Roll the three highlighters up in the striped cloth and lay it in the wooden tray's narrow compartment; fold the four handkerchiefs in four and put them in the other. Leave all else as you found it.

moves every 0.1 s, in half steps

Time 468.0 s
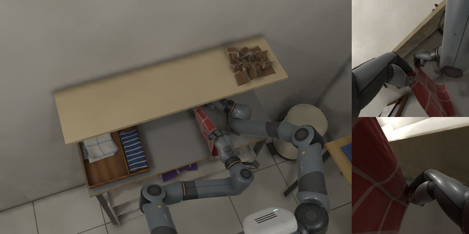C560 R529824459413537533465407513000t516544622i524555624m506553624r487549621e624777387 L550825411469568567530574439000t517456622i524442625m506445624r487450621e487804341

R460532486496500486500 L462534487496494499500e475508487
R460534488495500485500 L462534487496494499500
R460532488495500485500 L462534487496494499500
R460532486495500485500 L460534486496494499500
R460532486496500488500 L459534485496494499500
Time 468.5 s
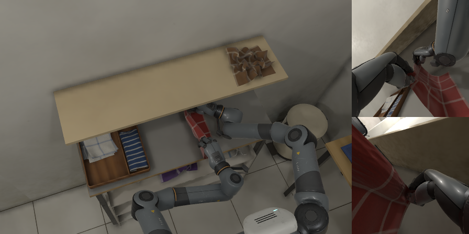C560 R519833455419550530453413517000t516544622i524555624m506553624r487549621e619779387 L539834408466570562534571438000t517456622i524442625m506445624r487450621e479807336

R459530485496500488500 L459532485496494499500
R459530485496502488500e470502502 L459532485496494499500e473504482
R457530485496502488500 L459530485496496499500e473500482
R457528485496500488500 L459530485496496499500e472504477
R456526486496500488500 L457530485497496497500e473506475
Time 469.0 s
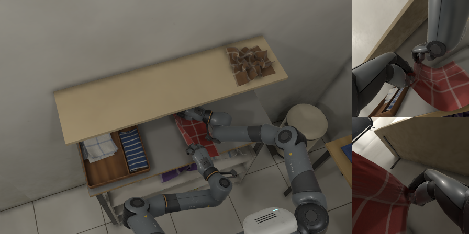C560 R507842451425560528444420521000t516544622i524555624m506553624r487549621e610780388 L528843403465573558538568438000t517456622i524443625m506445624r487450621e472809330

R456526486496500488500 L457528485497496497500e471504475
R457526485497500490500 L457528485496496499500e473502475
R455526484497500490500 L456528486496496499500e473500475
R455528484495502490500 L457528485496496499500e473500475
R455524484497500490500 L457526485496496499500e473498475
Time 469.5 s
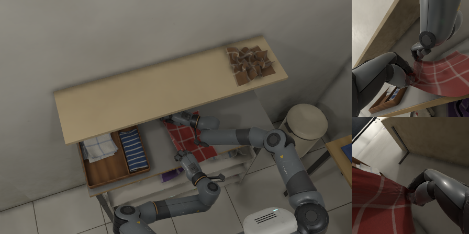C560 R495850447431568526437427524000t516544622i524555624m506553624r487549621e601784386 L516851399464576555542565437000t517456622i524443625m506445624r487450621e464809323

R464518487499500491500 L464520487
R476512491498500493500 L474514491499498497500
R487506495 L487506495
hold
hold
